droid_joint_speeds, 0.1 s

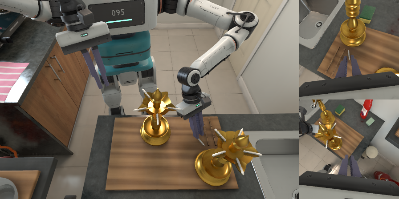R joints 133 35 -102 119 -71 77 64, 407 -90 290, 33 10 -94, 29 -96 0, 10. L joints 85 46 -101 109 -128 76 91, 543 238 45, 46 16 -87, 34 -94 0, 15. Torso joints 379. Base. Camera 781 -15 675, -58 12 -81, 21 98 -1

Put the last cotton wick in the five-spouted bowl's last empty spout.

[0.00, 0.00, 0.00, 0.00, 0.00, 0.00, 0.00, 0.92, -0.09, -0.04, -0.02, -0.16, -0.06, -0.11, -0.04, 0.88, 0.000, 0.000, 0.000, 0.00]
